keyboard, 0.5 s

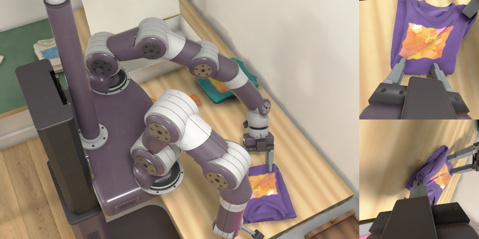R 178 1271 651, 25 79 57, 32 -62 72, 2. L 266 1287 827, 5 84 -54, -100 0 -10, 69. Base. Camera 1313, 0 78 63, 100 0 0

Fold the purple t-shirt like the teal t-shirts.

R> d4 f5 w1 z11
